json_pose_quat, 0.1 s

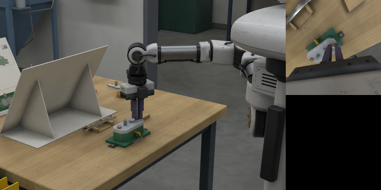R 765 5 68, 0 0 -100, -17 -98 0, 12. Base. Camera -402 1027 683, 70 -63 -33, -67 -74 0
{"arm": {"position": [0.765, 0.005, 0.068], "rotation": [0.001, -0.996, 0.087, -0.001], "gripper": 0.012}, "base": [0.000, 0.000, 0.000]}

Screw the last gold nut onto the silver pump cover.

{"arm": {"position": [0.766, 0.005, 0.068], "rotation": [0.001, -0.948, 0.317, -0.001], "gripper": 0.000}}
